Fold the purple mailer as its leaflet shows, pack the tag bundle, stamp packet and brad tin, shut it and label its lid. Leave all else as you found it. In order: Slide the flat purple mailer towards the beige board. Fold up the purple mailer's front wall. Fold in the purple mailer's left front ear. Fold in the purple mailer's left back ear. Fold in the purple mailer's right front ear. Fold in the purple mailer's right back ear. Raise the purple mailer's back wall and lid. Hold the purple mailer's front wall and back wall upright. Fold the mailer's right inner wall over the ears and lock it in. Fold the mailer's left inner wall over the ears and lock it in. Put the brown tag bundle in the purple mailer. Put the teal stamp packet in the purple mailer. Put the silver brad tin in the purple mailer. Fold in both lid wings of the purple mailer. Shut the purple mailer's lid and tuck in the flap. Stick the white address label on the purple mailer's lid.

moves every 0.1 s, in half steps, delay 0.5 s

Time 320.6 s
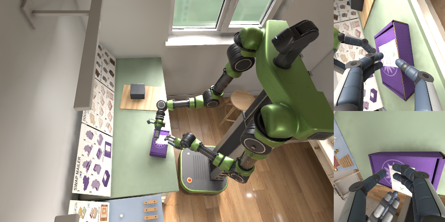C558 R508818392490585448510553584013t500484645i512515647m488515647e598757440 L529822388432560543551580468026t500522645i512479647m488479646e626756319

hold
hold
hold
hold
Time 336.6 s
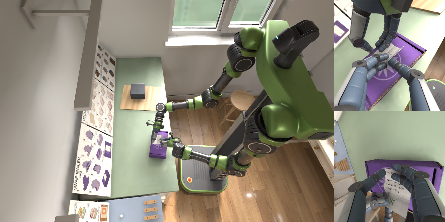C558 R503823391480584449502552585012t500484645i512515647m488511646e596757440 L520821388437566542573532560000t500505644i512489646m488487645e622757327

R503510500i500500499 Li500494500m500494500
Ri500499500m500523506 Li500494500m500494500
Rm500524506 Li500494500m500494500
Ri500499500 Li500494500m500494500
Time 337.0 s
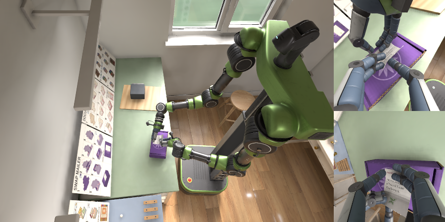C558 R503823391480584449502552585012t500484645i512516647m488512646e596757440 L520821388437566542573532560007t500505644i512482647m488480646e622757327

Rm500525505 Li500494500m500494500
hold
Rm500526505
hold
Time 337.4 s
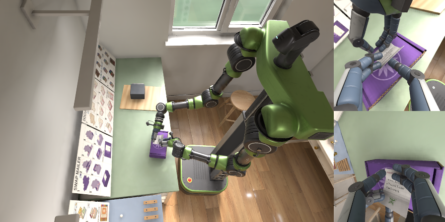C558 R503823391480584449502552585012t500484645i512515647m488512646e596757440 L520821388437566542573532560014t500505644i512475647m488473646e621757327

hold
Rm500527505 L500504500498500501500
L503508500498500504500
Rm500528505 L504512499500500506500
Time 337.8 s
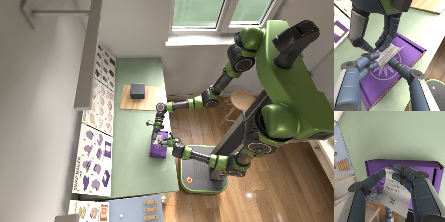C558 R503823390480584449502552585012t500484645i512515647m488512646e596757440 L520821388437566542573532560020t500505644i512469647m488467646e621757327

L506512500500500506500
Rm500529505 L504512499501498507500
L503510500
Rm500529505 L503510500501500507500
Rm500530505 Lt500499500
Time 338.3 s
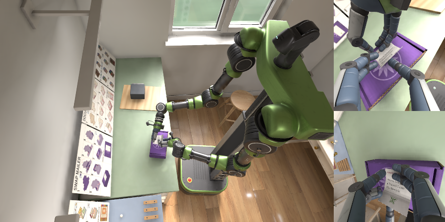C558 R503823390480584449502552585012t500484645i512515647m488512646e596757440 L521822388436565541572533560020t500505644i512469647m488467646e622757326

L503504500
hold
Rm500531505
hold
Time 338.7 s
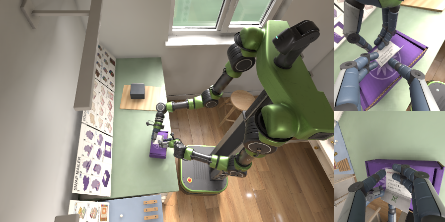C558 R503823390480584449502552585012t500484645i512515647m488513646e596757440 L521823388433562541571536561021t500506644i512469647m488467646e623757326

hold
R502510509t500504500i500495500m500504503
R503508513500500500500m500498501
R506502516495498497500t500504500i500495500m500497501
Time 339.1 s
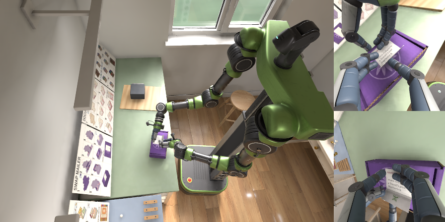C558 R503823390480584449502552585013t500484645i512515647m488513646e596757440 L521824388433561541571537561020t500505644i512469647m488467646e623757326

R508490512490496495500t500504500i500495500m500497501
R515486508485494489500t500504500i500495500m500497501
R522488504483494486500t500504500i500495500
R530496501481494484500t500504500
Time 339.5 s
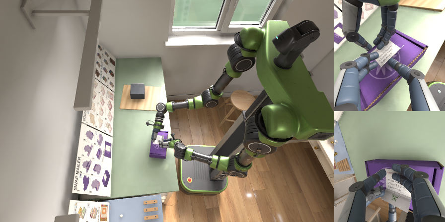C558 R503824391480584449503552585006t500487645i512512647m488509646e596757440 L521824388433561541571537561020t500505644i512469647m488467646e623757326

R531504499483494486500t500501499i500498499m500498499
R526510499486496491500t500505498i500496498m500495498
R518514500t500508496i500493497m500493497 L500502500
R511516501t500510496i500492497m500492497
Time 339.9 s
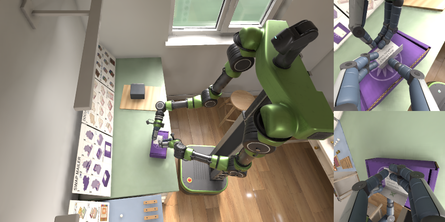C558 R505822393485581443503558581000t500491645i512506647m488505647e595757441 L521824388433561541571537561020t500505644i512469647m488467646e623757326

R507516499t500503499i500498499m500497499 L503502500
R503514500t500500501i500499500m500499500 L503502500
R502510499t500501500
R502512499
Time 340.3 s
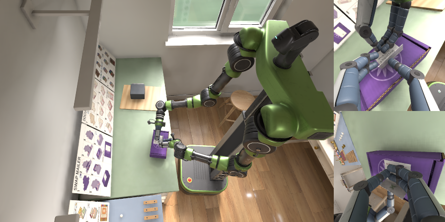C558 R509823392492576436505564576000t500494644i512503646m488503646e594756441 L521824388433561541571537561020t500505644i512469647m488467646e623757326

R502512499
Ri500501500m500501500
hold
hold
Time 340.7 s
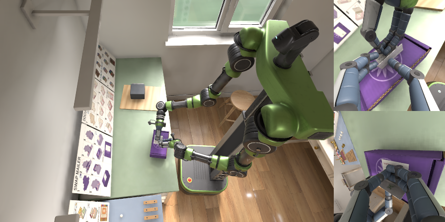C558 R510825393492576436505565576000t500493645i512501646m488501646e593756441 L521824388433561541571537561020t500505644i512469647m488467646e623757326

hold
hold
hold
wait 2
Rt500503499
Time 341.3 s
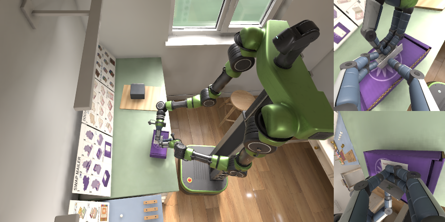C558 R510825393492577436505564577000t500492645i512500645m488500645e593756441 L521824388433561541571537561020t500505644i512469647m488467646e623757326

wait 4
Ri500503501
hold
Rt500502499
hold
hold
L503500497
L507500496
L515500493
L519500489
L522500483
L524498476i500499500
L522496465i500498499m500499500
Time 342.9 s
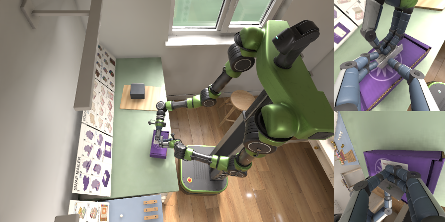C558 R510825393492577436505564577000t500492645i512500645m488500645e593756441 L522824388433561541571537561020t500505644i512469647m488467646e624757326

L518494453
L504494444
L491494441i500498500
L477498443
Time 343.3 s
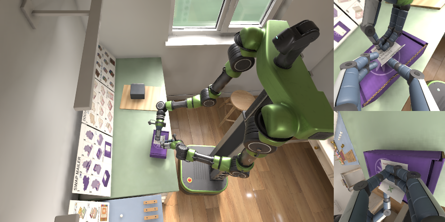C558 R510825393492577436505564577000t500492645i512500645m488500645e593756441 L525824386433561541571537561020t500505644i512469647m488467646e626757325

L472504450i500499500
L474510464
L483514478
L490512488
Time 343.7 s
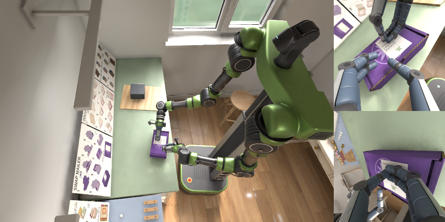C558 R510825393492577436505564577000t500492645i512500645m488500645e593756441 L527823377433561542571536561021t500505644i512467646m488466646e631756326

L496512495
hold
L500504500
hold
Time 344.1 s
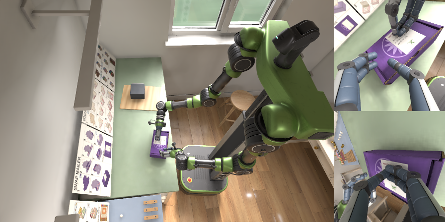C558 R510825393492577436505564577000t500492645i512500645m488500645e593756441 L522824370433561542571536561022t500505644i512466647m488466646e629756329

hold
R504510499 L500504500
R508510501
R514510501 L500506500
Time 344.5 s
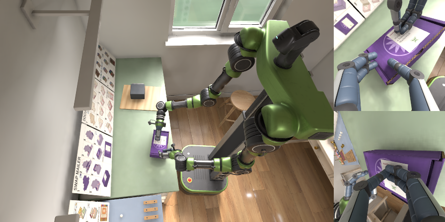C558 R510825393492577436505564577000t500492645i512500645m488500645e593756441 L522826370433561541571537561021t500504644i512466647m488466646e628757329

R520510501m500503501 L499508498
R527512500
R530512498
R531512497
R530512495 L500506497
R533512495
R533512495
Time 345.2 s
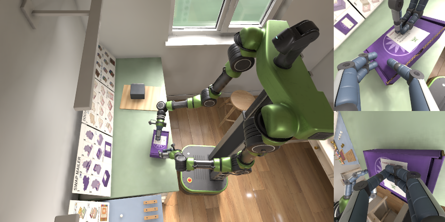C558 R512825393491577436505564576000t500492645i512500645m488500645e595757441 L522826370433561542571537561020t500503643i512466647m488466646e628757329

R530512495
R527512495i500504501
R523510499
R518510503
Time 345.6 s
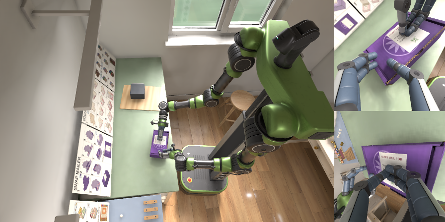C558 R515826393491577436505564577000t500492645i512500645m488500645e599757441 L522826370433561542571537561020t500503643i512466647m488466646e628757329

R514510509
R509510516t500502499
R507510523
R505510524i500504501
